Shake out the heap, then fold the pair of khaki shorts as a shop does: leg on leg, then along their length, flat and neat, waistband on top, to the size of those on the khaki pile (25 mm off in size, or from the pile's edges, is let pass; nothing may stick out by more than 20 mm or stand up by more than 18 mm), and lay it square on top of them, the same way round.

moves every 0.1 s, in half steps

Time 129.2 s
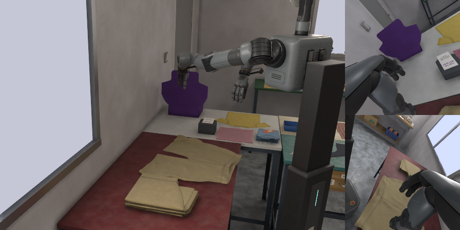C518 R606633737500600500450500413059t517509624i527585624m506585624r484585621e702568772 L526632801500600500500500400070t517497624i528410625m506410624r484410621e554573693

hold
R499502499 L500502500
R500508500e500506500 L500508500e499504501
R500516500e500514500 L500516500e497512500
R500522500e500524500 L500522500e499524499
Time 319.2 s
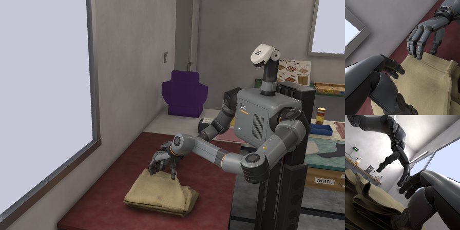C518 R492704644480558421486419444051t517513623i527580625m506580624r484580621e577671730 L496691614499600501583501444080t517501624i528406625m506405625r483405621e579641533

hold
Rt500501501
Rt500504500i500497500m500498500r500497500 L501500496t500498500i500502500m500503500r500502500
Rt500506500i500495500m500495500r500495500 L509496475500502500500t500492500i499507500m500508500r501508500
R500500497 L516492454500506500500t500499500i500501500m500501500r501506500
Rt500504500i500495500m500496500r500495500 L521492444500506497500t500493500i500503500m500501500r501506500
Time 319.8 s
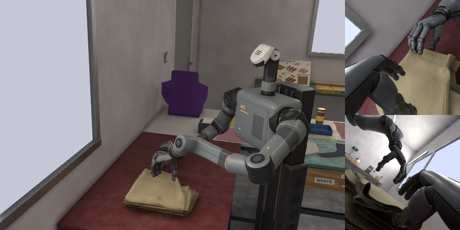C518 R492704644480558421486418444041t517518623i526575625m506575624r485576621e577672730 L498690607499600500581501441072t517497624i528409625m506409625r484411621e582639529

R500500497t500504500i500495500m500496500r500495500 L521490444500506497500t500497500i500503500m500504500r500502500
Ri500495500m500496500r500495500 L521490444500508500500m500505500r500503500
R499500499t500504500i500495500m500496500r500495500 L521492444500508500500t500497500i500504500m500505500
R500500497t500504500i500495500m500496500r500495500 L521492444499508499500t500497500i500501500m500501500r500502500
R500500497497500500500t500504500i500495500m500496500r500495500 L521490444499506499500t500490500i500504500m500502500
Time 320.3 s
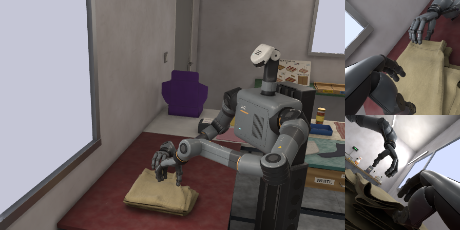C518 R492704643480558421486418444029t517523624i525568625m506569624r486568621e577672730 L504688592500600500577500436061t517492624i527414625m506414625r484414621e592634520

R500500497t500504500i500495500m500496500r500495500 L521492444499506499500t500501500i500499500m500501500
Rt500504500i500495500m500496500r500495500 L519494445501508499500t500496500i500503500m500503500r501506500
Rt500505500i500495500m500496500r500495500 L521498449503508500500t500500499i500501500r500502500
Rt500505500i499495500m500496500r500495500 L523504452503506503500t500493500i499507500m500507500r501506500e541482480
Rt500505500i499495500m500496500r500495500 L525506454504506504500t500489500i499511500m500512500r501510500
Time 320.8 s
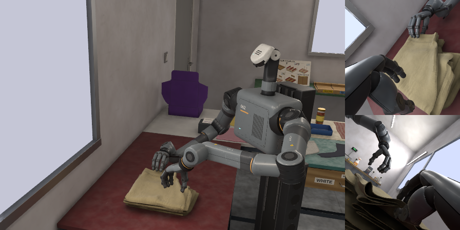C518 R492704643480557420486418445016t517529624i525560625m506563624r486560621e577672729 L510687577498600502572502431049t517485624i527419625m506420625r484420621e603629513

Rt500505500i499494500m500496500r500495500 L525506454504506504500i499511500m500512500r501511500
Rt500505500i499494500m500496500r500495500 L523506452504506504500t500498500i500502500m500501500r500505500
Rt500505500i499494500m500495500r500494500 L523506452504506504500t500492498i500505499m500502499r500503500
Rt500505500i499494499m500495500r500494500 L525506454504506504500t500498500i500504500m500503500
Rt500506500i499493499m500495500r501494500 L525506454506506503500t500497499i500505499m500503499
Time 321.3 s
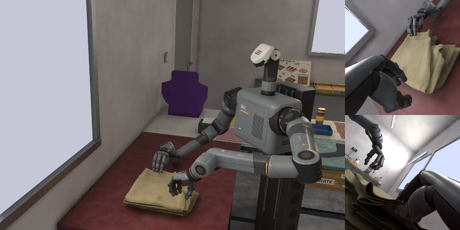C518 R492704643480557420486418445004t516534624i524553625m506556624r487552621e577672729 L517689565494600507568509427030t517475623i526429625m506429624r485429621e615626510

Rt500507499m500495500r500495500 L523506455506506503500t500502500i500501500m500501500
Rt500505499m500495500 L525508454504506504500t500501500m500501500
Rt501503499i500498499m500495500 L523506452504506504500
Rm500494500 L523506452504508504500
Rt501511497i500495498m500499499 L525508454504508504500
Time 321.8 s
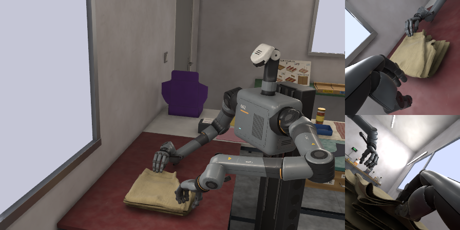C518 R492704643480557420486418445002t516533625i524552625m506550626r487548621e577672729 L523691552490599512562515423030t517476623i526430625m506430624r485429621e624625508

Rt502517495i499491497m500498498 L522508457504506504500e521494499
Rt502522493i499488496m500497497 L513504473
hold
hold
hold
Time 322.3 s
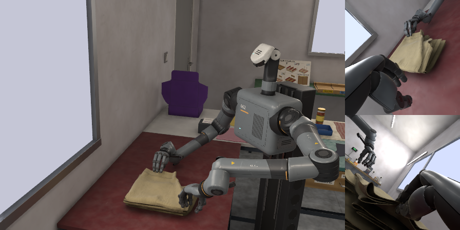C518 R492704643480557420486418445000t516536624i524551625m506552625r487548621e577672729 L525692547489598514561517422030t517476623i526430625m506430624r485429621e628624508

Rt503520493
R500496497
R499474490506502500500
R497450483511502497500
R496440479511500497500e487474527
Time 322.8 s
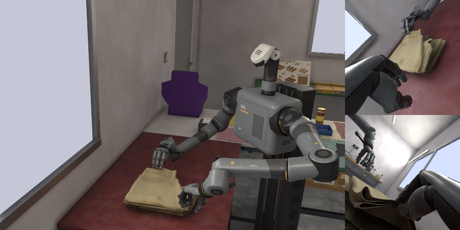C518 R491697641480561424484421441000t516536624i524551625m506552625r487548621e576669732 L525692547489599514561517422030t517476623i526430625m506430624r485429621e628624508

R496440479511500497500e480472525
R495446477514500497500e470466526
R495452474516500496500
R495456472516500496500
R495456472517500497500
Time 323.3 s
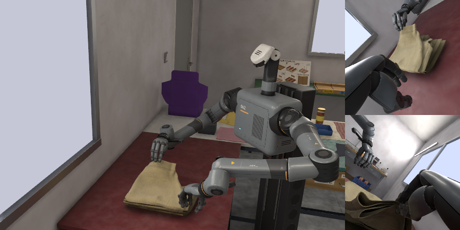C518 R490684634482572433482431430000t516536624i524551625m506552625r487548621e567659739 L525692547489599514561517422030t517476623i526430625m506430624r485429621e628624508

R495456472518500496500
R495454472517498495500
R495456472517498495500
R493456470518500496500
R492458460518500496500
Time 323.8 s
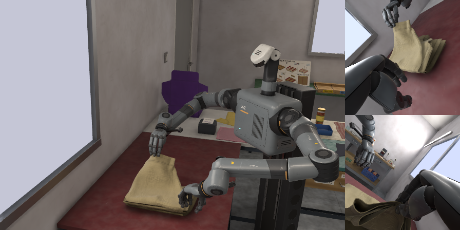C518 R488674628486583446480444420000t516536624i524551625m506552625r487548621e550639743 L525692547489599513561517422030t517476623i526430625m506430624r485429621e628624508

R491458453520500495500
R490458452523500495500e428414466
R490458452521500493500
R488458450521500493500
R487456449523500495500
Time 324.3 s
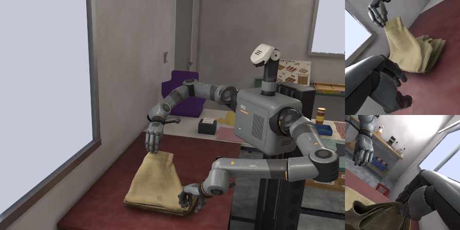C518 R485663614491594466477465409000t515536624i524551625m506552625r487548621e531617733 L525692547489599513561517422030t517476623i526430625m506430624r485429621e628624508

R485460445521500496500
R487468440520502495500
R486474439519502493500
R486476439517500495500
R488476439518500496500
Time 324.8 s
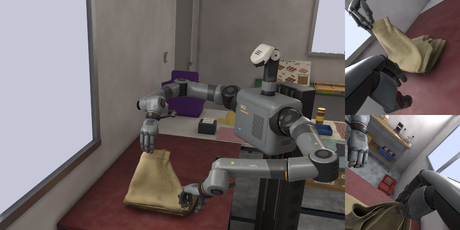C518 R481656599496599484475484404000t515536624i524551625m506552625r487548621e517613715 L525692547489599513561517422030t517476623i526430625m506430624r485429621e628624508

R488476439518500496500
R488484445514500497500
R490498449510500499500
R490504455507500499500
R490504455507500499500
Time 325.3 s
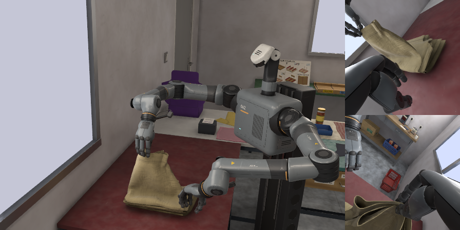C518 R477655585499600496475496403000t515536624i524551625m506552625r487548621e509611696 L525692547489599513561517422030t517476623i526430625m506430624r485429621e628624508

R490504455507500499500
R490504455507500499500
R493502470
hold
hold
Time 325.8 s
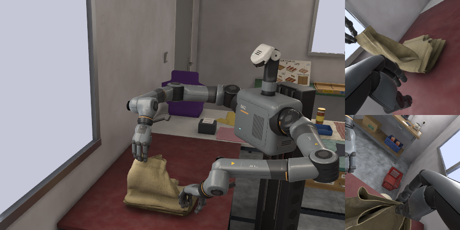C518 R475656577500600501475501403000t515536624i524551625m506552625r487548621e508611684 L525692547489598514561517423030t517476623i526430625m506430624r485429621e628624508

hold
hold
hold
hold
hold
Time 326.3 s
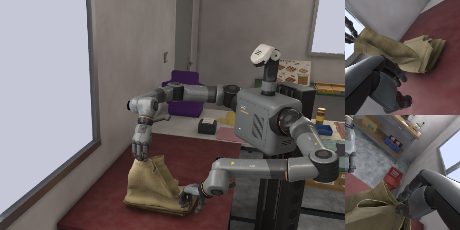C518 R475655577499600500475500403000t515536624i524551625m506552625r487548621e508611684 L525692547489599514561517422030t517476623i526430625m506430624r485429621e628624508

hold
hold
hold
hold
hold
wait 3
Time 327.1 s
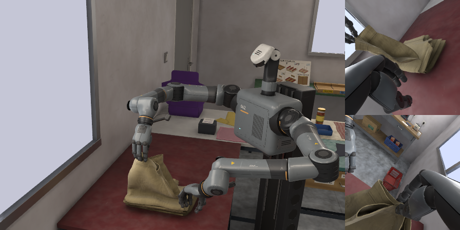C518 R475655578499600500475500403000t515536624i524551625m506552625r487548621e508611684 L525692547489599514561517422030t517476623i526430625m506430624r485429621e628624508

hold
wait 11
R500488497
R499474496
R499468496499500499500
R500472494
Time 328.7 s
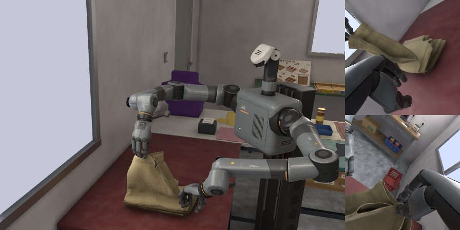C518 R475651577500600500475500403000t515536624i524551625m506552625r487548621e508610683 L525692547489599514561517422030t517476623i526430625m506430624r485429621e628624508

R499478490
R496482487
R496484484
R497486483
hold
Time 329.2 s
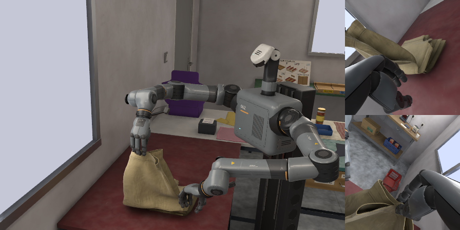C518 R474646573500600500475500403000t515536624i524551625m506552625r487548621e508608679 L525692547489599514561517422030t517476623i526430625m506430624r485429621e628624508

R499496499
hold
R501498501
hold
hold
